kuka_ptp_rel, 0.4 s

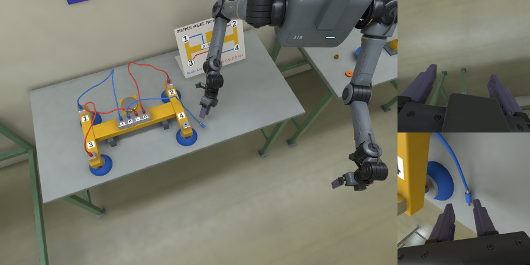R joints -55 17 23 124 -20 -48 -32, 204 -449 91, 37 -23 -90, -73 52 -44, 34. L joints 35 -4 -7 64 4 -99 3, 618 177 179, 0 0 -100, 0 -100 0, 94. Torso joints 576. Base. Camera 911 -497 1335, -43 1 -90, 1 100 1

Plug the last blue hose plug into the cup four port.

R: PTP_REL {A1 10.83, A2 5.23, A3 5.11, A4 -8.96, A5 -29.88, A6 4.32, A7 25.82}
L: PTP_REL {A1 -0.07, A2 0.00, A3 -0.01, A4 0.07, A5 0.00, A6 -0.02, A7 0.00}
